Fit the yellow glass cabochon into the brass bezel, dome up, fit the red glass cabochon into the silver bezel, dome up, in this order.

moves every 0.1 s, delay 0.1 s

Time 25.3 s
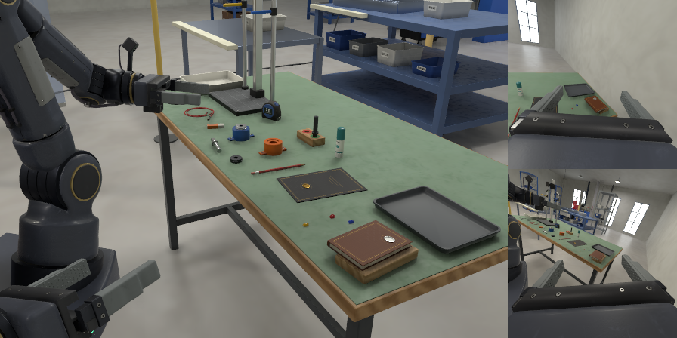C526 R464581354553507584580465452110e382518314 L475571482600507495495489401110e400515429

hold
Le493501501
Le481503504
L499499500e473505506
R499499501 Le470506507
L499500501e470508508
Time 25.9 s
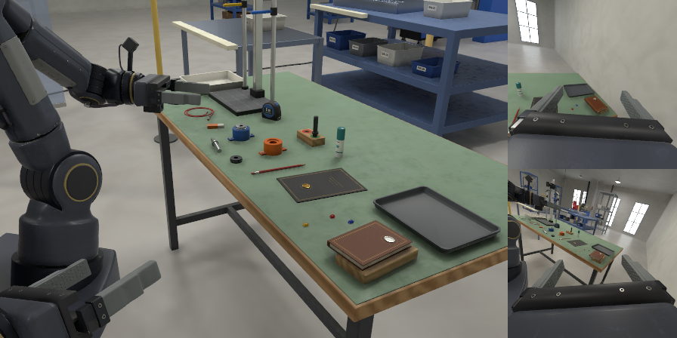C526 R464581354553507584580465452110e382518314 L475571482600507494495489401110e394516431

Le469509509
Le469511510
Le468512511
Le468514512
Le469516513
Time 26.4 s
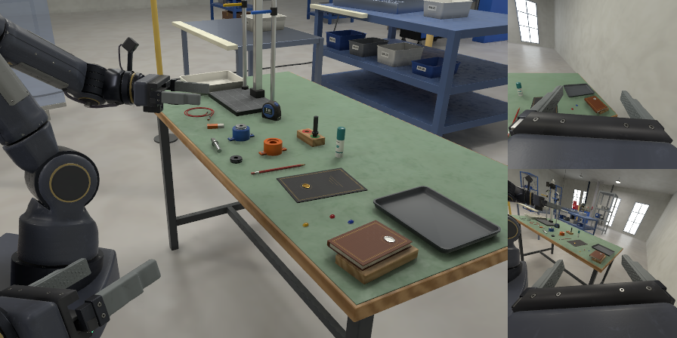C526 R464581354553507584580465452110e382518314 L475571482600507494495489401110e377521436

Le469518514
Le469520516
Le471521516
Le472523517
Le474524518
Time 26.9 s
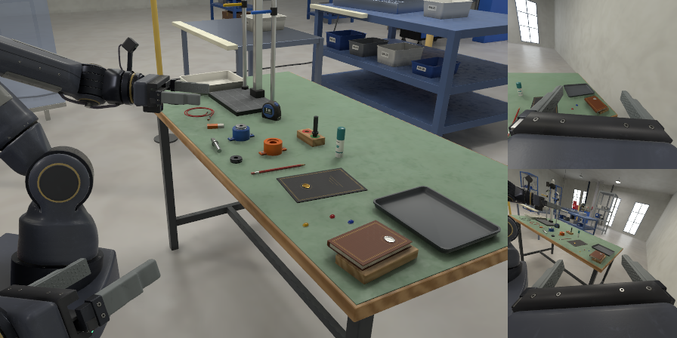C526 R464581354553507584580465452110e382518314 L475571482600507494495489401110e361531444

Le476524519
Le479524519
Le481525519
Le484525518
L503502501500498501460e488523520
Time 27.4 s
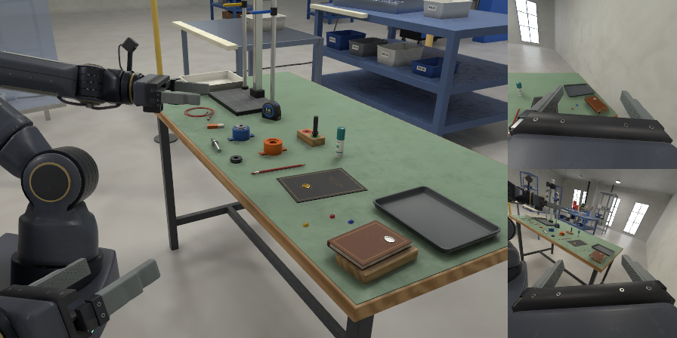C526 R464581354553507584580465452110e382518314 L475571482600507494495489401110e348544455

L510509502499496503460e495518529
L518516502498494505460e503517542
L523521503498492506460e509530561
R500500500 L525524503498491508460e519543576
L528528503498489509460e537543583
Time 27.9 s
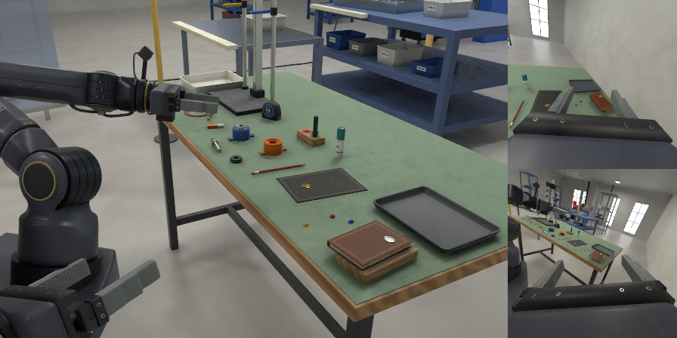C526 R463581354553507584580465452110e382518314 L483578483599514504506487401067e347557475

L531532503498488510461e557525574
L533532503497487510500e569503558
L535535503497486511500
L536537503497486511500
L535538503498486511500
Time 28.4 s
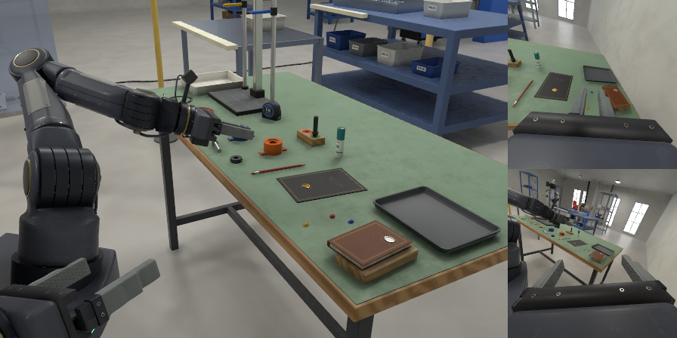C526 R464581354553507584580465452110e382518314 L501596485591533524530485406021e377567511

L533539503498485512500e587476506
L532539503498485512500e584488501
L530540503497486512500
L530542503497486512500
L527543503497485512500
